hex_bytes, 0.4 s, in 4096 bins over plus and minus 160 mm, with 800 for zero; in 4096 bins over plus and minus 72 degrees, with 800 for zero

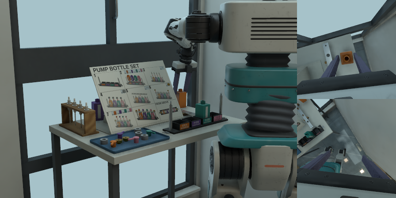R 630 44 1591, 0 100 0, 100 0 -6, 128. L 168 378 1987, -13 97 20, 85 0 53, 58. Base. Camera 465, 0 21 98, 100 0 0

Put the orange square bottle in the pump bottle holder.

8008008008008008000007BE8008EF8008008008BA800800800
